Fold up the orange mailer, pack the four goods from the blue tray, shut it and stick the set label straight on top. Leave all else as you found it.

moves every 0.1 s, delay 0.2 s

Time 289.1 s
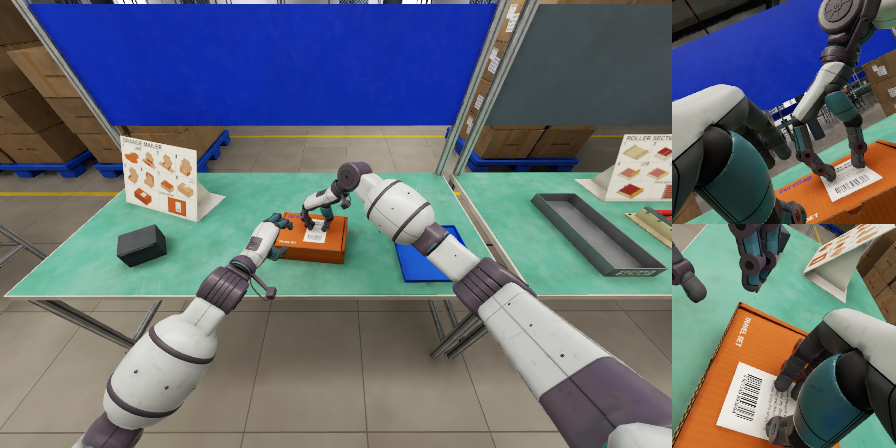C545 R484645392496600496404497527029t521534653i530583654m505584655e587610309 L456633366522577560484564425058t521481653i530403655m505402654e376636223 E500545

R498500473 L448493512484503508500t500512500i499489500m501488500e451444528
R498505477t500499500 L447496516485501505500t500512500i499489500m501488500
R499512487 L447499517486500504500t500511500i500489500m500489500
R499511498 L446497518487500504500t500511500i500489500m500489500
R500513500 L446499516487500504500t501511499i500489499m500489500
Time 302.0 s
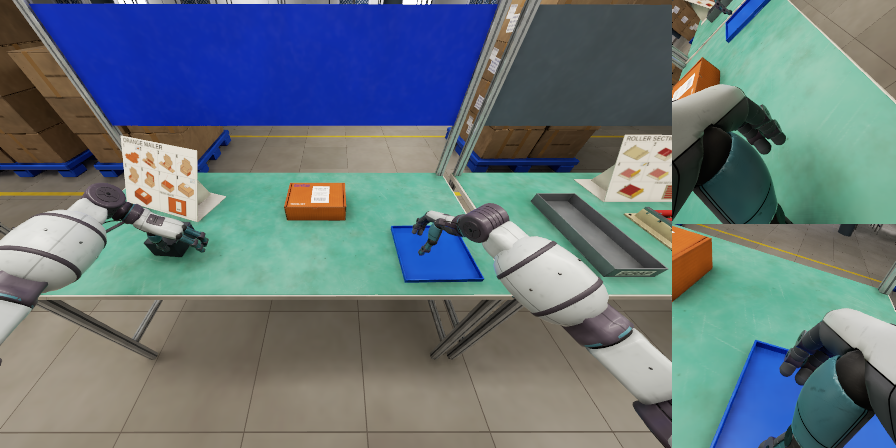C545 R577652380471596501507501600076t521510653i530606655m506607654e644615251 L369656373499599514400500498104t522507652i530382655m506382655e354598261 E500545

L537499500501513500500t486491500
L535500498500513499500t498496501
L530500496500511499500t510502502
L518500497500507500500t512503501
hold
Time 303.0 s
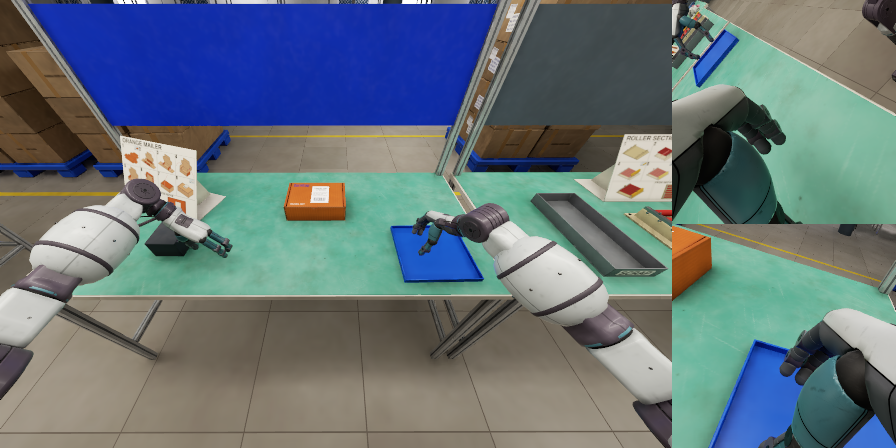C545 R576652380471596501507501600076t521510653i530606655m506607654e643615251 L389656371502599514402499521100t521502653i530382655m506382655e358602264 E500545

L501501501
hold
L500500500
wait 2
L500481500t500504500i500497500m500497500
L499463501500499500500t500507500i500493500m500493500e491485501
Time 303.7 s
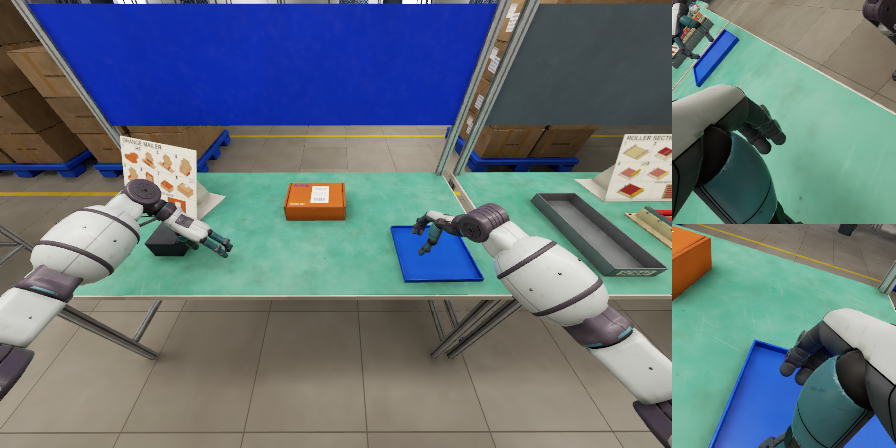C545 R576652380471596501507501600076t521510653i530606655m506607654e643615251 L389656372502599514402499521100t521502653i530382655m506382655e358602264 E500545

L492459503499492499500t500509499i500492500m500490500
L486471505498485498500t500510498i500490498m500489499
L477484508498475498500t500510496i500491496m500489497
L472493511498467498500t500512494i500490494m500489494
L468498512497464497500t500512493m500489493
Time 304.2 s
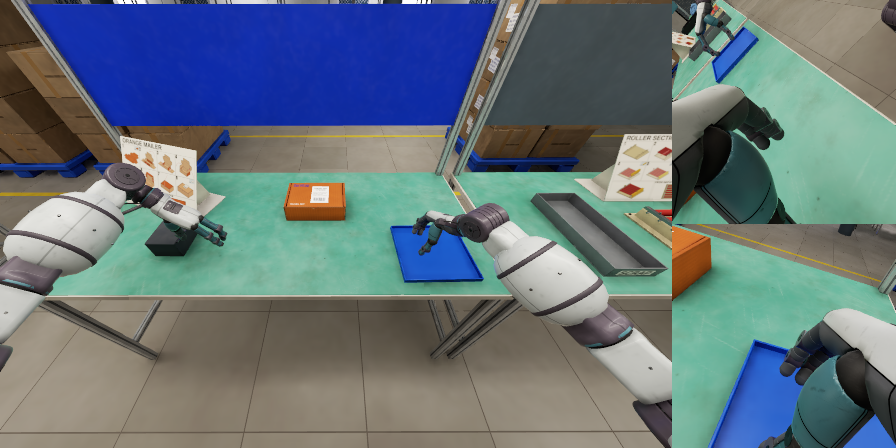C545 R576653380471596501507501600076t521510653i530606655m506607654e643615251 L385640374502599513400501505119t521513652i530371654m506370654e353595262 E500545

L468499512498464497500t501512492i500486491m500489492
L468500512498463498500t499508495m500492495
L468500513498463498500i500493495m500495497
L467500513498463498500t500502499
L466500513499464498500e490490486
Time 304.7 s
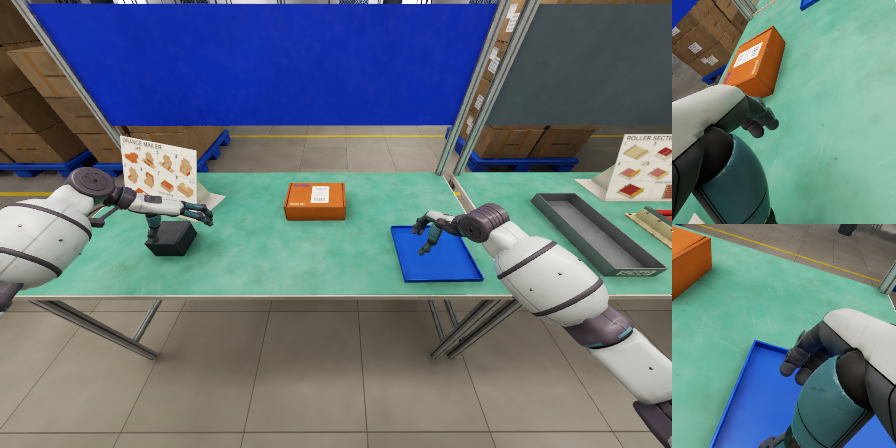C545 R576652380471596501507501600076t521510653i530606655m506607654e643615251 L368639379499600507419503441119t521529643i530355645m506355645e348593252 E500545

L467500513498464499500e492490489
L467499512498463499500
L468500513498463498500
L470501512499466499500
L481500508500479500500
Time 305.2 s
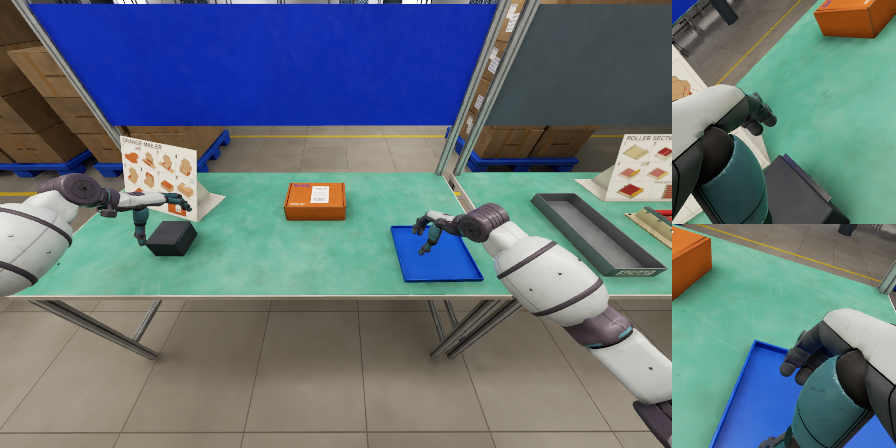C545 R577652380471596501507501600076t521510653i530606655m506607654e643615251 L350639386500600501474501403119t522530642i530355643m506354644e345590249 E500545

L493500503500492501500
hold
hold
L500511500t500498501i500501501m500502501
L500522501t500496503i500502502m500501501
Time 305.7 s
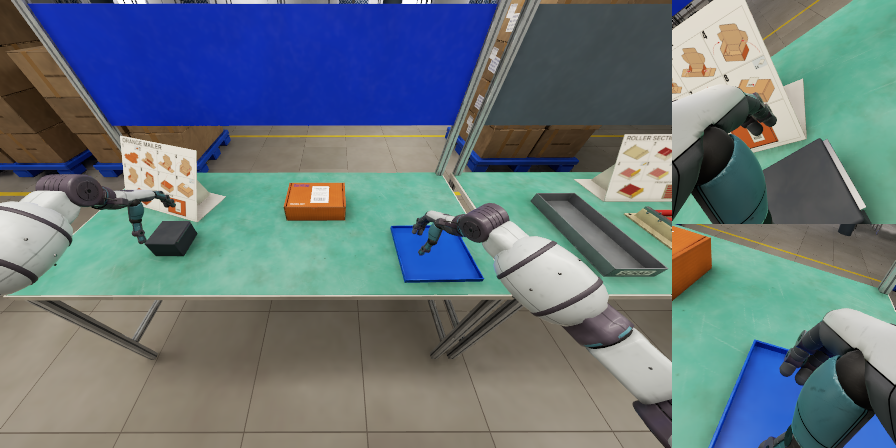C545 R576652380471596501507501600076t521510653i530606655m506607654e643615251 L344639389500600500500500400119t522530642i530355643m506354644e345590249 E500545

L500528501t500492503i500504502m500503501
L500526502t500499500i500501501m500501501
L500526501t500498501i500501501
L500524501t500491503i500508503m500504501
L500515501t500502500i500501501m500501501
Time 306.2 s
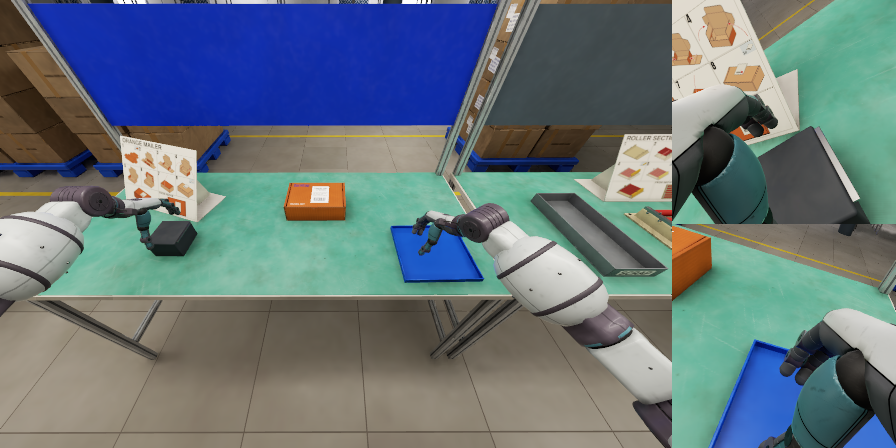C545 R577652380471596501507501600076t521510653i530606655m506607654e643615251 L344650389500600500500500400119t522525644i530357645m506356646e348595250 E500545

Lt500499500i500502501m500502500
Lt500492502i500505502m500503501
L500500499t500501500i500499500m500499500
Li500499500m500499501
Lt500504500i500500501m500502503
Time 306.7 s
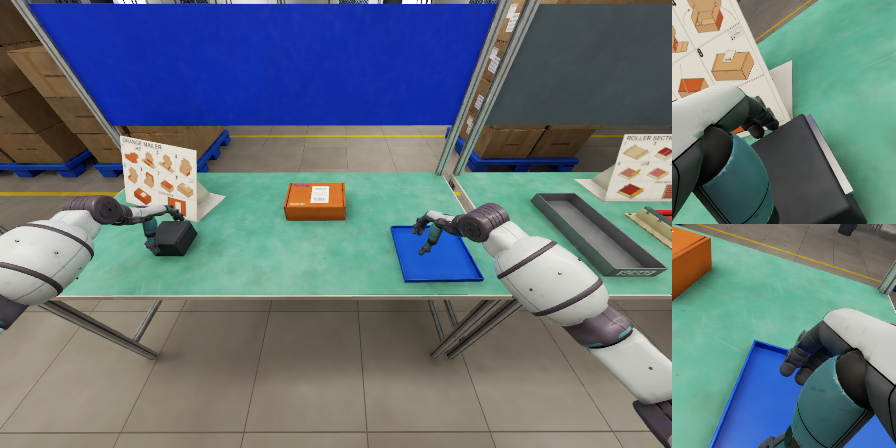C545 R576652380471596501507501600076t521510653i530606655m506607654e643615251 L344655389500600500500500400119t521518647i530363648m506359647e349597250 E500545

Lt500496503i500506504m500507505
Lt500491505i500510506m500510506
Lt500489505i500511505m500511505
Lt500490504i500503501m500511503
Lt500492502i500499499m500512501
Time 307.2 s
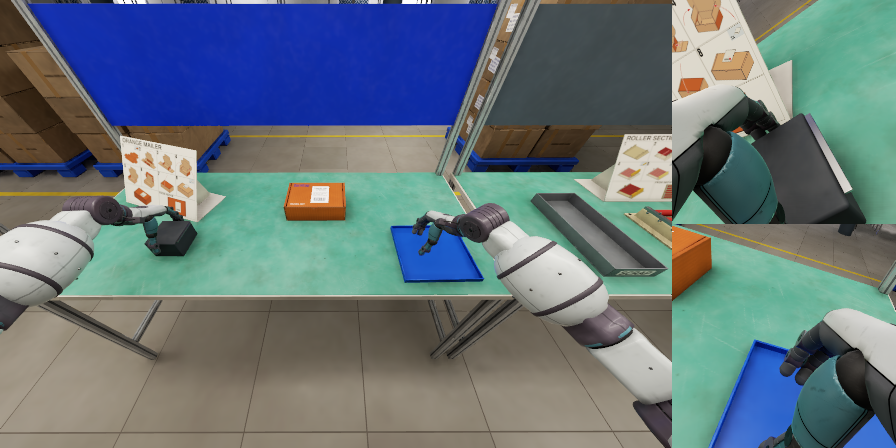C545 R576652380471596501507501600076t521510653i530606655m506607654e643615251 L344655389500600500500500400119t521517650i530366651m506366652e349596250 E500545

Lt500494502m500498500
Lt500504499i500501500m500502501
Lt500498500i500505502m500505501
Lt500491501i500510503m500510501
Lt500487502i500510503
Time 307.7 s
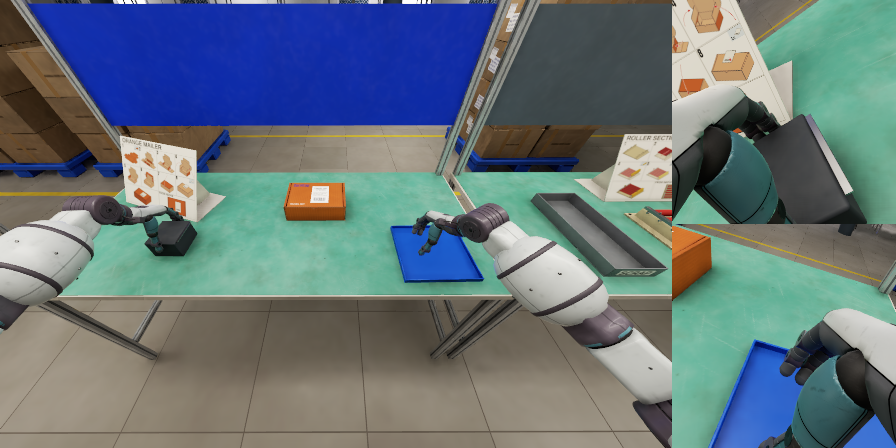C545 R576652380471596501507501600076t521510653i530606655m506607654e643615251 L344655389500600500500500400119t521511653i530366651m506369654e349597250 E500545

Lt500486503i500512504m500513501
Lt500485504i500513505m500513501
hold
Lm500512501
hold
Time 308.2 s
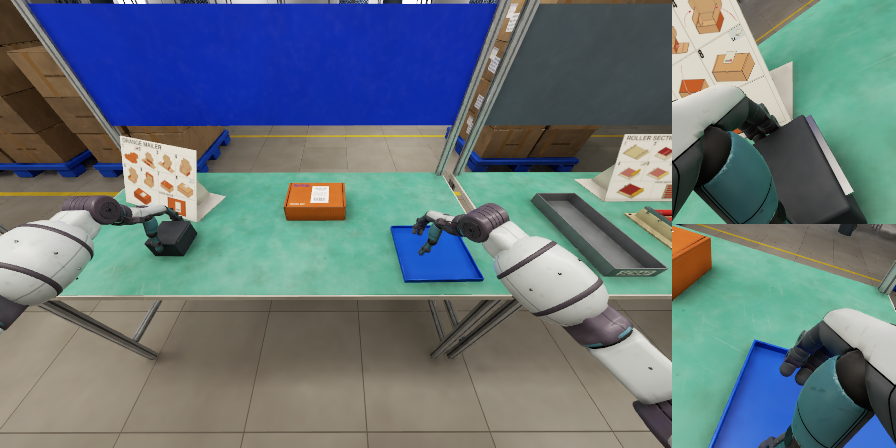C545 R576652380471596501507501600076t521510653i530606655m506607654e643615251 L344655390500600501500501400119t521510653i530368653m506371654e349596250 E500545

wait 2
Lt501470504i499521505m500514500
L500503497t502459504i499528506m500518500
L500502492t502458504i499528506m500519500
L500502486i499529506
L500501481m501522500
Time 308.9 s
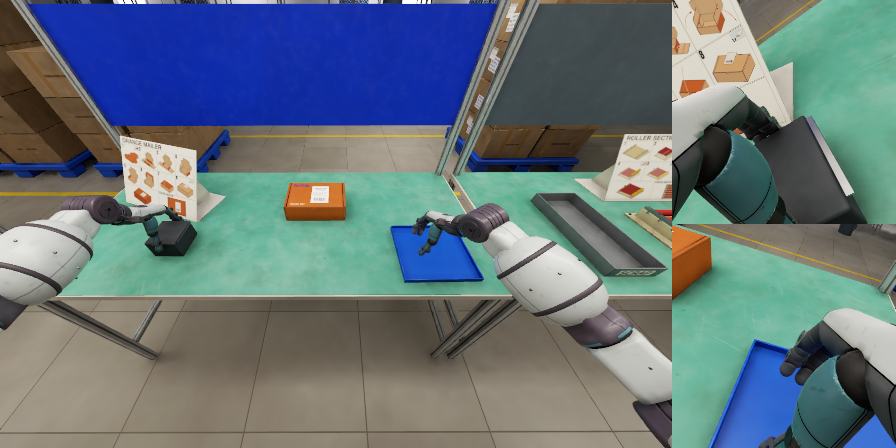C545 R576653380471596501507501600076t521510653i530606655m506607654e643615251 L344655389500600501500501400118t521507654i530367652m505370654e348596249 E500545

L500501478500499500500
L501501477
L501501477499501500500
L501501483499507501500
L500501490499513502500
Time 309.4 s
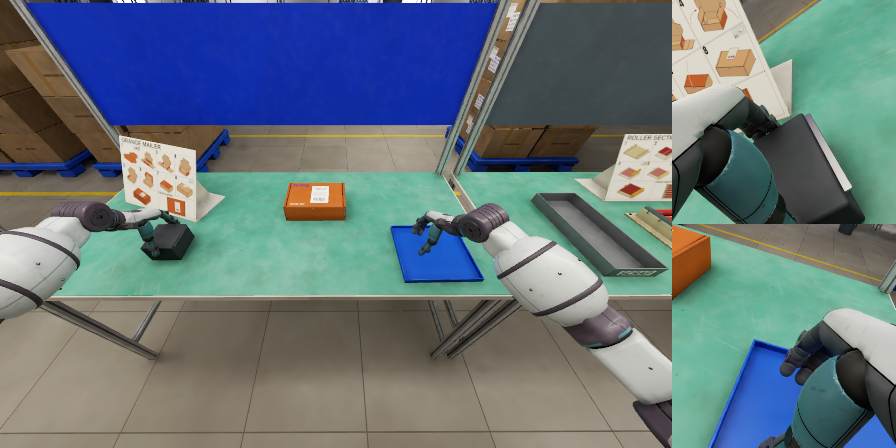C545 R577653380471596501507501600076t521510653i530606655m506607654e643615250 L344654381500600502501502400118t522504654i530364651m505368653e345593241 E500545

L500501494500516502500
L500501496500518501500t497463502m501522501
L500501496501518501500t493463502
L499500497502519502500
L498500498502519502500t488462502i502531507
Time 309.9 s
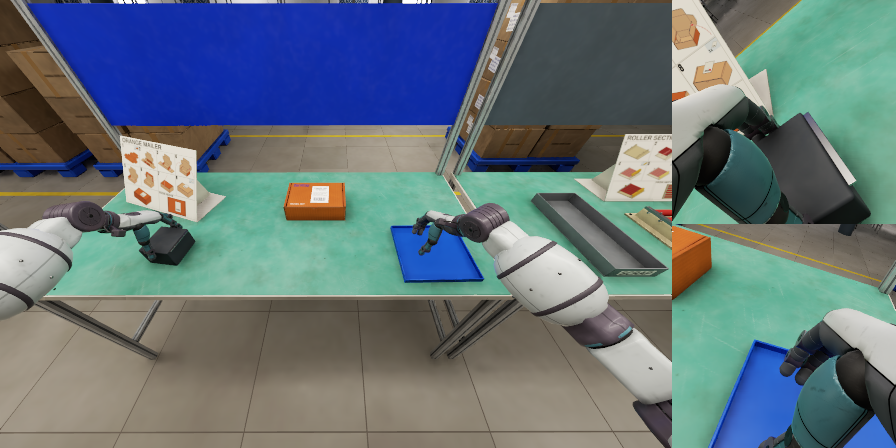C545 R576652380471596501507501600076t521510653i530606655m506607654e643615251 L344655379498600501475500403117t530506654i528366652m505371654e344592242 E500545

L498500499503519501500t486462502m502519500
L499500499503520501500t483461502m503518500
L499500499502521501500t481461502i503529507
L498500500502522501500
L499500500503522501500t479460502i504528507
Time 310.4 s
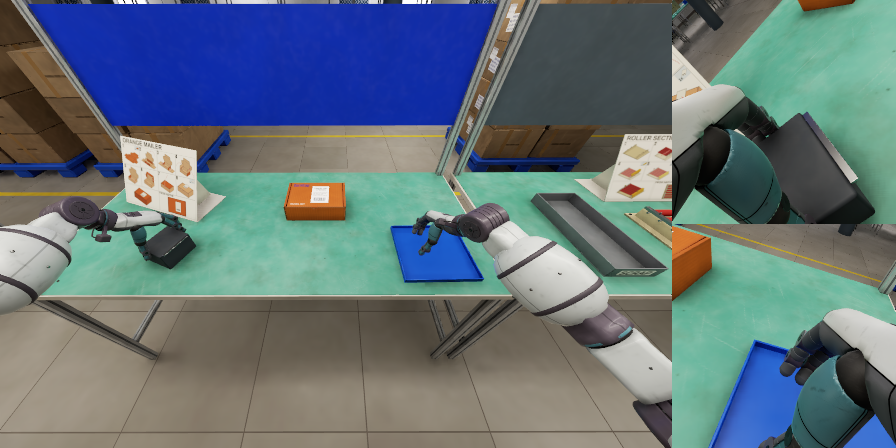C545 R576652380471596501507501600076t521510653i530606655m506607654e643615251 L344655379495600503448500414117t532508654i527368652m505373654e346593247 E500545

L499501500502522501500
L500501500501521501500t479458501m502515500
L500501500501516501500
hold
Lt483457501i505526506
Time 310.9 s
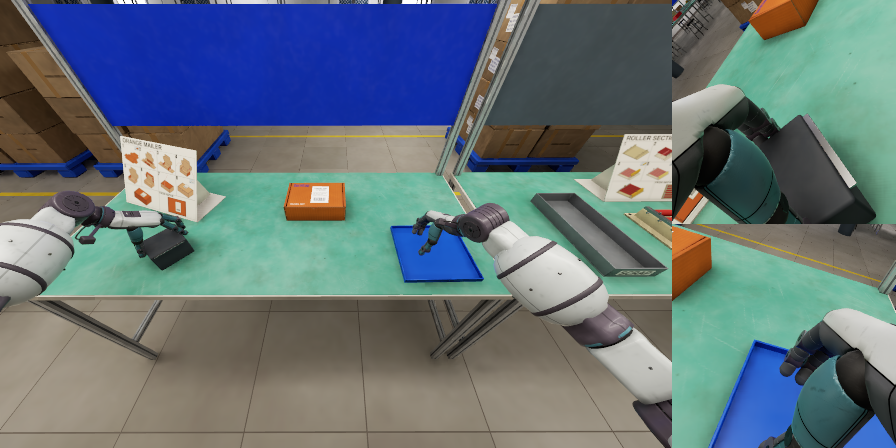C545 R576652380471596501507501600076t521510653i530606655m506607654e643615251 L344654379495600507428501431118t525510653i528368653m506374654e349595252 E500545

hold
L500501499500506501500
L501501499500512502500t490457502
L502501499500519503500t493457503i503525506
L503501499501522503500
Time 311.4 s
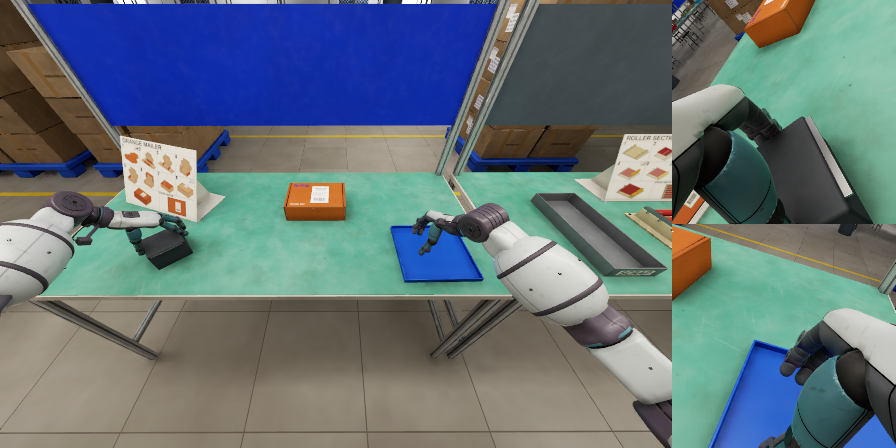C545 R576652380471596501507501600076t521510653i530606655m506607654e643615251 L344654379497600508423503436119t519510653i529369653m507374654e349595254 E500545

L504501498501523503500
L505501498501524503500
L505502498501525502500
L505502498501525502500t492455503m500514500
L505502497501525503500
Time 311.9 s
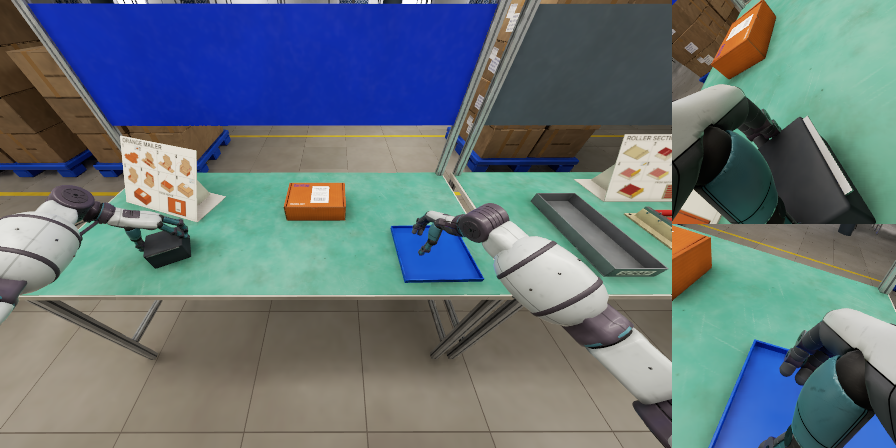C545 R577652380471596501507501600076t521510653i530606655m506607654e643615251 L345654380499599512407503464119t521512652i528370653m506375654e353595262 E500545

L505502497501525503500
L505502497501524503500e508491523
L505502497501524503500e508490522
L506502497501523504500t494454503i505523506
L511503496501519504500
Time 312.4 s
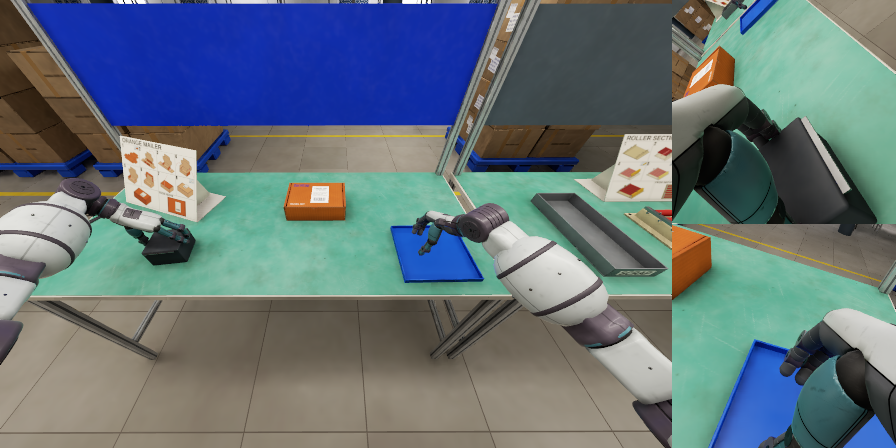C545 R576653380471596501507501600076t521510653i530606655m506607654e643615251 L347654379503599515400504498119t520512652i528370653m505375654e357592273 E500545

L518502495500514504500
L524502492500509504500t507457505i501527505m500517500
L529502491
L533503491500504502500
L535503493
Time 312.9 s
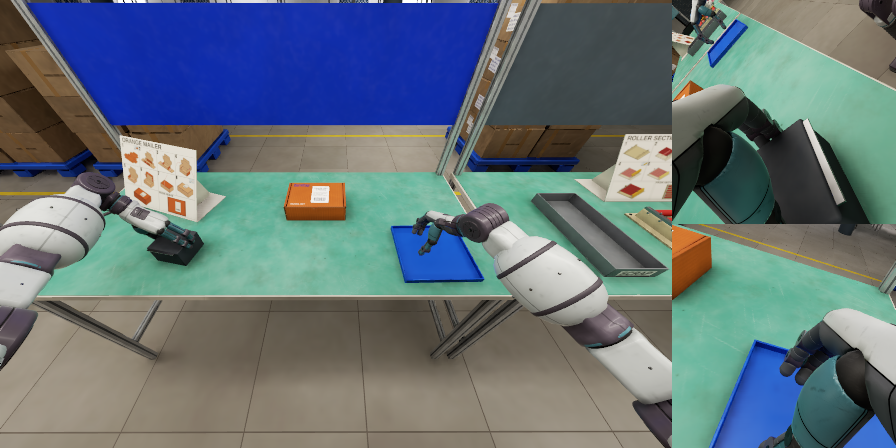C545 R577653380471596501507501600076t521510653i530606655m506607654e644615251 L356654378504599514401502516118t515515651i529375655m507377654e359593274 E500545

L535503495500502501500
L535503495500502501500t501453506
L535503495500502501500
L535503495500502501500t503453506
L535503495e499506492
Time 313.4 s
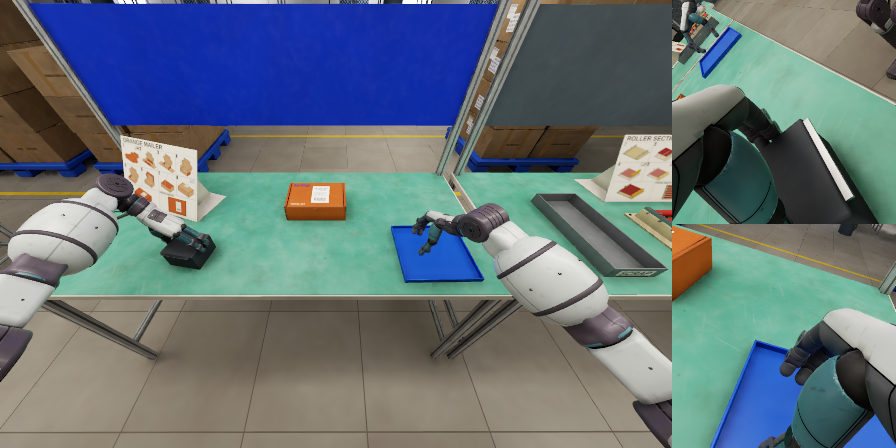C545 R577652380471596501507501600076t521510653i530606655m506607654e644615251 L371654375504599514402501520118t519517651i528377655m507379654e358597269 E500545

L536503495500502501500
L536503494
L534503494500501500500
L524503496500501500500
hold
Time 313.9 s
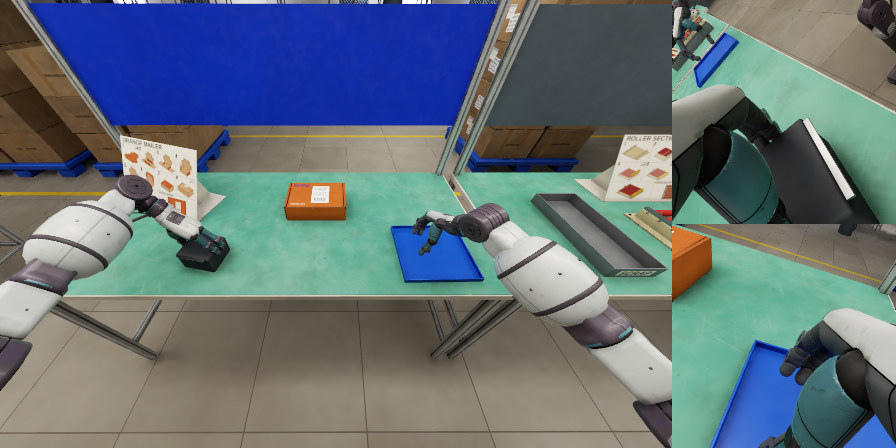C545 R577652380471596501507501600076t521510653i530606655m506607654e644615251 L386654372504599513403501523118t521517651i528378655m506380654e358600266 E500545

hold
hold
R493521502500499500500 L504503500t500477505i500510502m500506500
R485539504 L501503500t499500500i500501500m500501500
R479537502499499500500 L498503500t500501500i500499500m500499500
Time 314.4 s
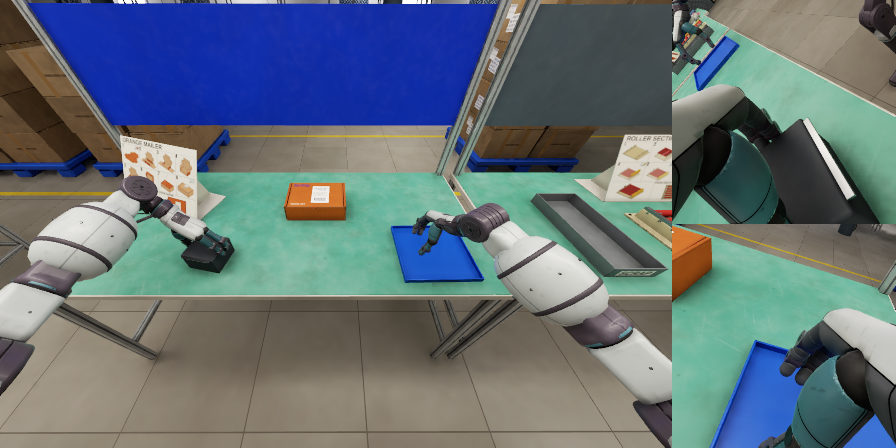C545 R576655380471596501506501600076t521510653i530606655m506607654e642616251 L387654372505599513403502523118t521517651i528377655m507380654e359600266 E500545

R477519501 L496501500
R471509500 L496501500t500499500m500499500
R464506499 Lt500501499i500501500m500499500
R460506500 L498502500t500505496i500498499m500495500
R458506500 L498500500t500508495i501491495m500487498
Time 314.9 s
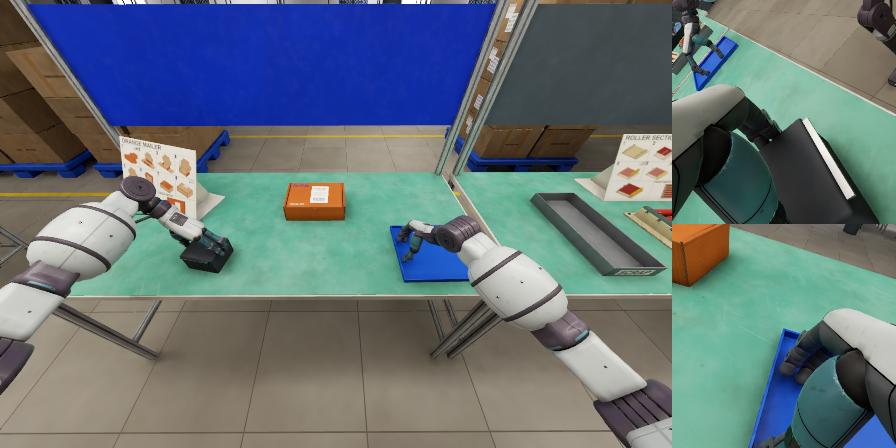C545 R561665381471596501506501600075t521510653i530606655m506606654e632625255 L385654372504599513403501523119t521519650i528374655m506377654e358600267 E500545

R457506500t501499500m500501501 L499487501t500509494i502485491m500481494
R457506500 L500473500t500507495i502485491m500484493
R458505500m500501502e476511514 L500467498500499500500t500504497i501491495m499492495
R458505499i501501500 L499470496500496499500t500499500i500497499
R457506500m500502502 L498475495499489497500t503498502
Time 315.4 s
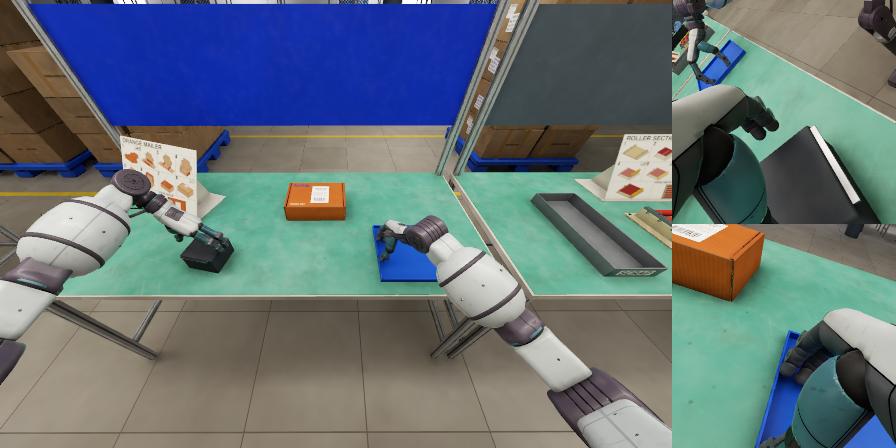C545 R540665382472596501506500600075t521510653i529606655m506605654e620632261 L385645371503599513403500523119t521530642i530358645m506358648e356597266 E500545

R456506499 L497480493499482496500t500498502i500501501
R457506499 L496483490499479495500t502499501e481492468
R457506499 L495483489500478494500t499499500
R458506500t501499500 L495483488500478494500t499499500
R457506500m499502502e471506513 L496484488500478494500
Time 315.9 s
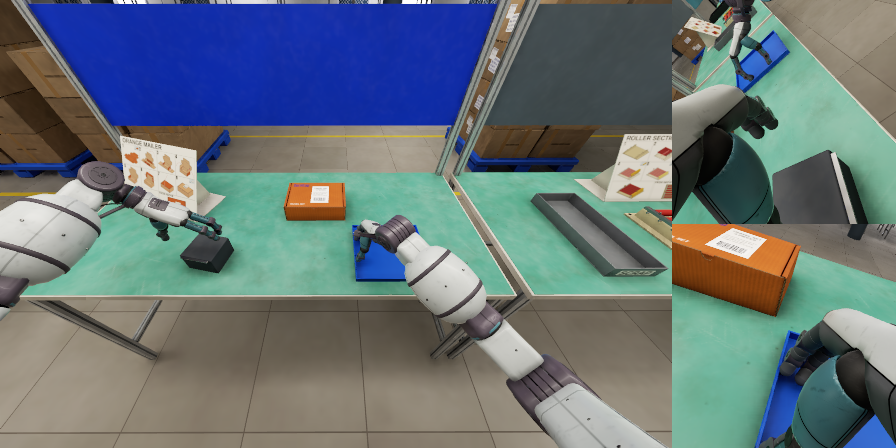C545 R519664382472596502506500600076t521510653i530606654m506606654e605637267 L384633367505599514401507491119t523527645i530358646m505358647e347593252 E500545

R457506500m499503502e471505513 L496484488500478495500
R457507500e470505512 L496484488500478495500
R458507499 L495484488500478494500
R457507499 L495485489500480494500
R457507500 L497491494500488496500
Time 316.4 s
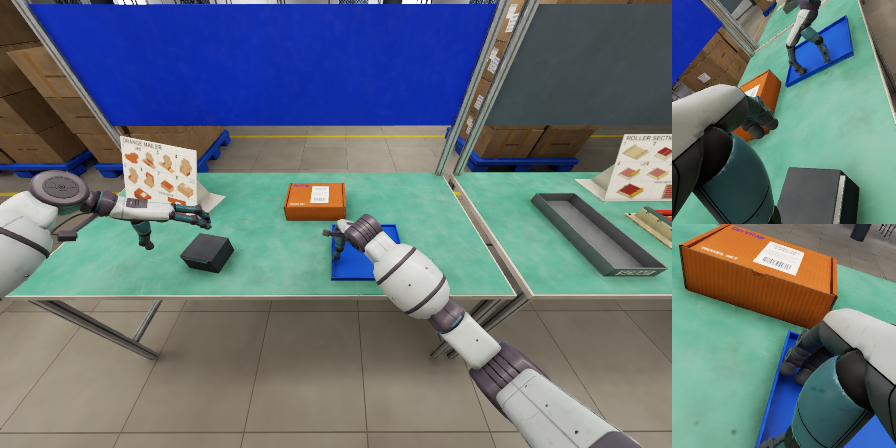C545 R497665382472596502506500600077t521510653i530607654m506606655e589640274 L382624360508598516414515452119t521526645i530358646m505358647e338582233 E500545

R457507500
R458507500i501499501m500502501
R460507500t502500499e472500509 L500501502500500500500
R474507499i501498500m500502500
R492505499
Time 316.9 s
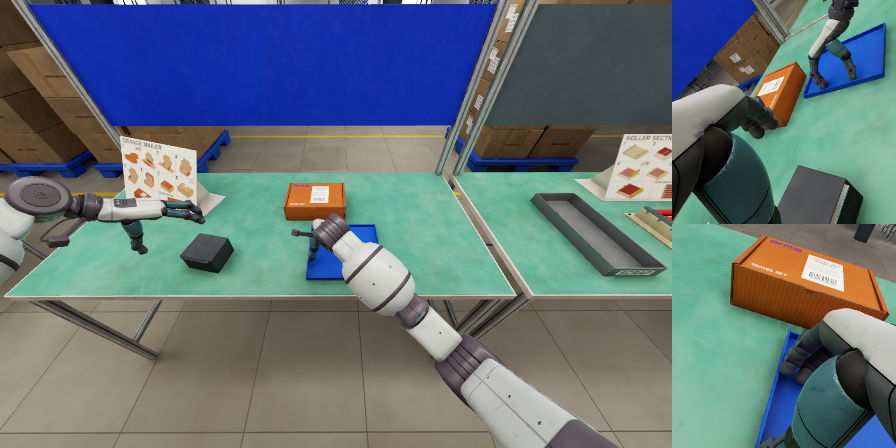C545 R476664383472596502506500600077t521510653i530607655m506607655e573642279 L381622359509598517420518443119t521526645i530358646m505358647e336578227 E500545

R515495500
R531481500t500499501
R533465500t499500501i499500500m500499500
R526457498e521489509
R529460492502497498500i499501500e528488506
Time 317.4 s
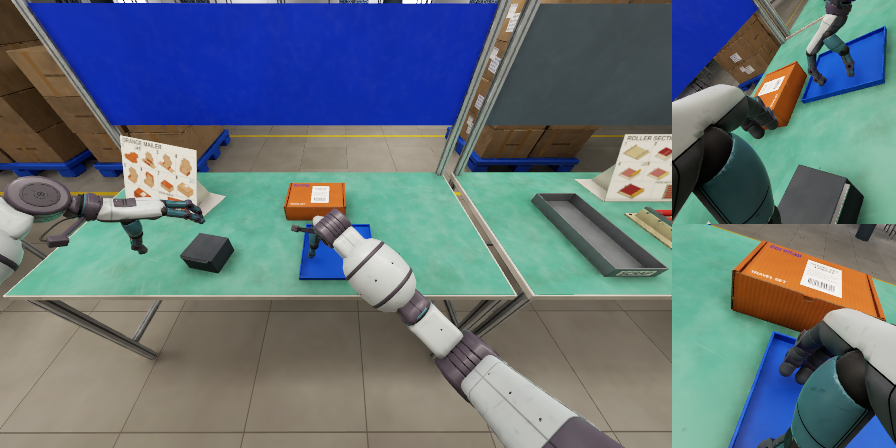C545 R483657382471596501506501600077t522509653i531605655m506608655e578640279 L381622358509598517420518443119t521526645i530358646m505358647e336577227 E500545

R536468487504494494500m500499500
R541474482505492493500t499500500 L500501500
R544477481506492493500
R546479480506492492500
R545479480506492492500e550483486
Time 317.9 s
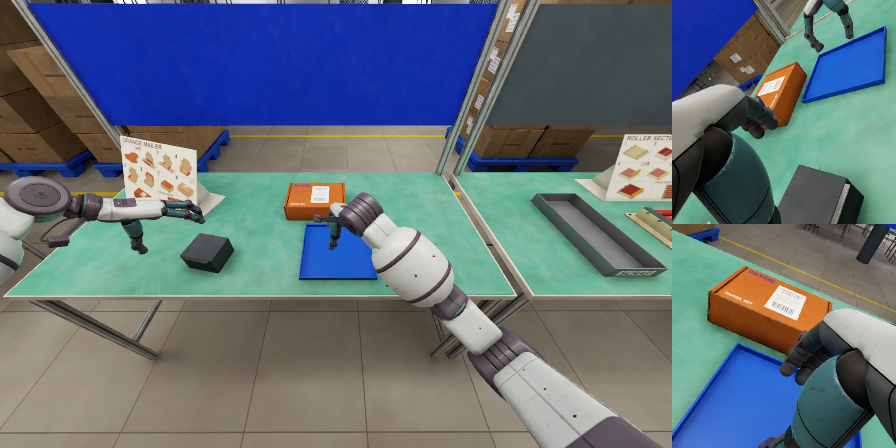C545 R503639376479598507495492600076t522510653i530606655m506607655e598634278 L381622359510598517420518443119t521526645i530358646m505358647e336578227 E500545

R544479479506492493500e551480484
R545479480506492493500e550478480
R545479480506492492500e549475478
R542480481506492493500e546474478
R526488488503495495500
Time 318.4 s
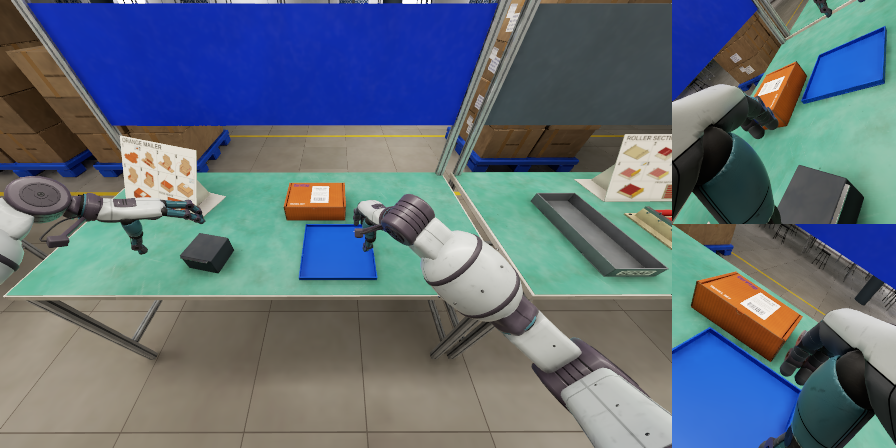C545 R527628366491598517479481596076t521510653i530606655m506607655e624624268 L381622359510598517420518443119t521526645i530358646m505358647e336578227 E500545

R509497495
hold
hold
hold
hold
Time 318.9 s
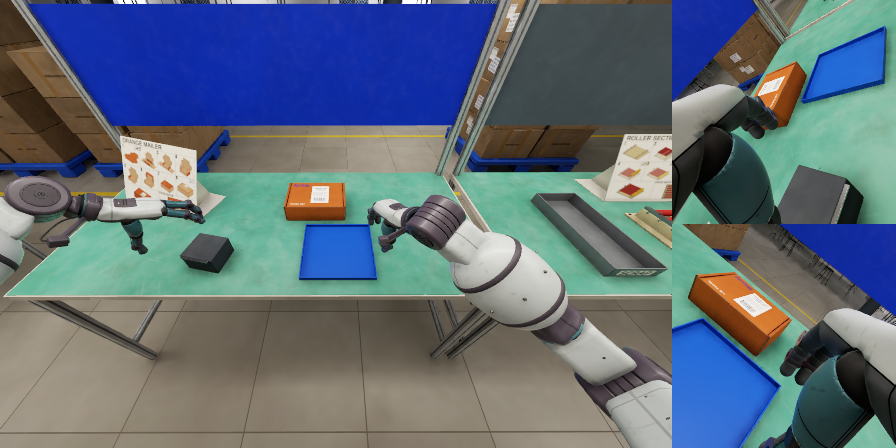C545 R534625362495598520474480594076t521510653i530606655m506607655e632619265 L381622358509598517420518443119t521526645i530358646m505358647e336577227 E500545

R502500500
L501500499
R501501501
L500500500
hold
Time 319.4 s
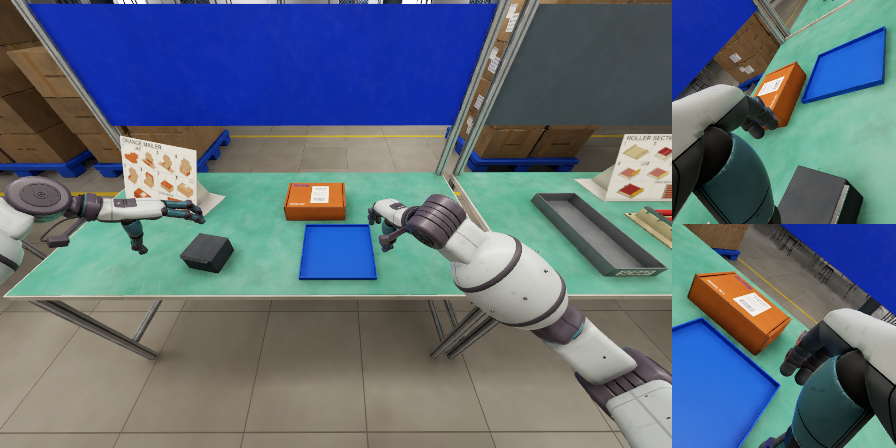C545 R534625363495598520474480594076t521510653i530606655m506607655e632619265 L382622358509598517420518443119t521526645i530358646m505358647e336577227 E500545

hold
hold
hold
hold
hold
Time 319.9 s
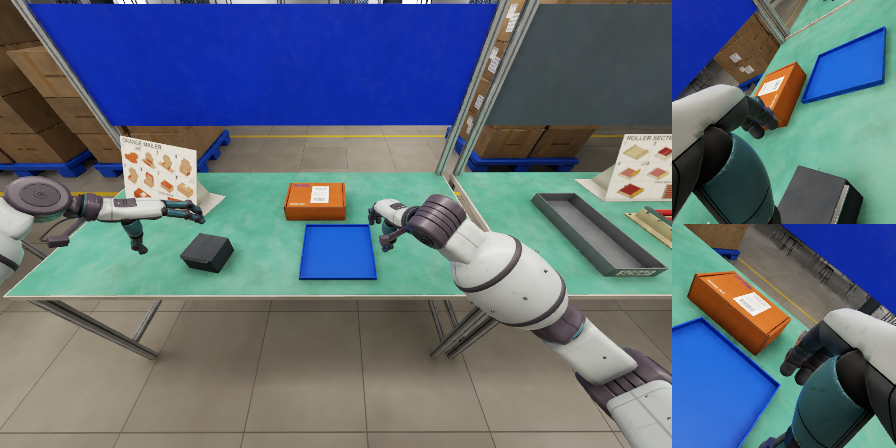C545 R535625363495598520474480594076t521510653i530606655m506607655e632619265 L382622358509598517420518443119t521526645i530358646m505358647e336577227 E500545

hold
hold
hold
hold
hold
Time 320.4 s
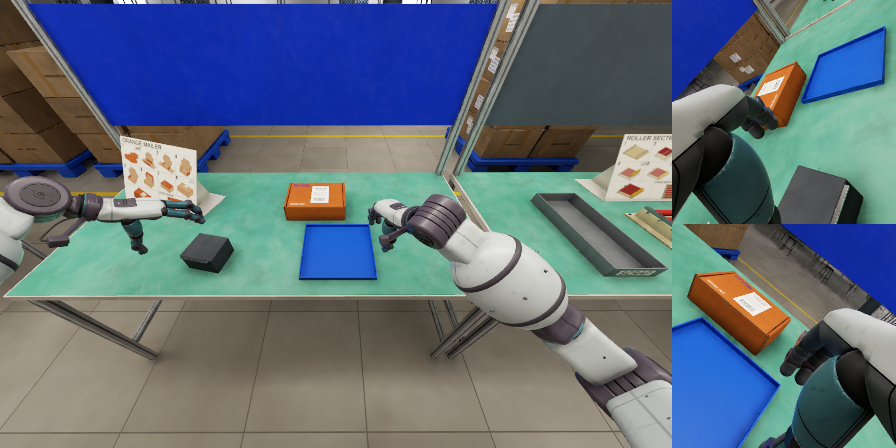C545 R535625363495598520474480594076t521510653i530606655m506607655e632619265 L382622358509598517420518443119t521526645i530358646m505358647e336577227 E500545

done
